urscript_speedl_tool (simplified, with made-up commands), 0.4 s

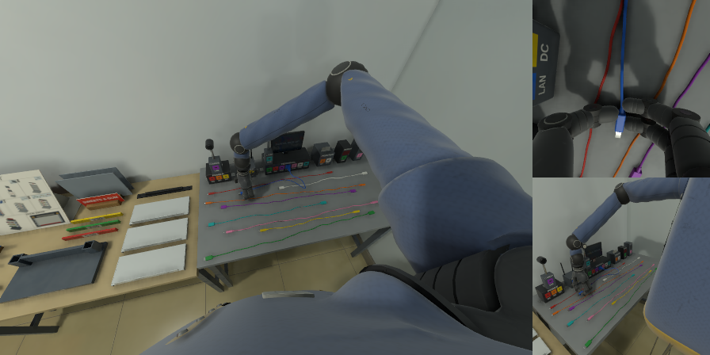R -120 835 578, -3 100 1, 43 2 -90, 4, tips 0 -15 158, 15 11 158, -15 13 160. Base. Head -12 50. Camera 1621, 0 77 64, 100 0 0

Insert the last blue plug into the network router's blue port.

speedl(in_tool([0.000, 0.000, -0.055, 0.00, 0.00, 0.00]), a=5)
rq_move(255)
set_thumb([0.000, -0.010, 0.009])
set_index([0.000, 0.009, 0.008])
set_middle([0.000, 0.010, 0.007])
set_base([0.000, 0.000, 0.000])
set_head([0.00, 0.00])
